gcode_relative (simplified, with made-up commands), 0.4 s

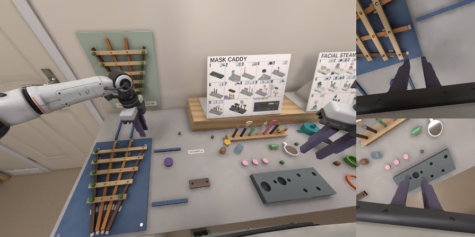R 289 -462 198, 1 -1 -100, -62 -79 0, 30. L 530 107 95, -2 -9 -100, 98 -19 0, 30. Base. Head -7 45. Camera 151 -10 541, 70 -9 -71, -13 -99 0

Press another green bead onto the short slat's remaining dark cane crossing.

T2 G91 G1 X17.0 Y-93.3 Z-2.1 A-2.3 B0.4 C4.0 S30.1
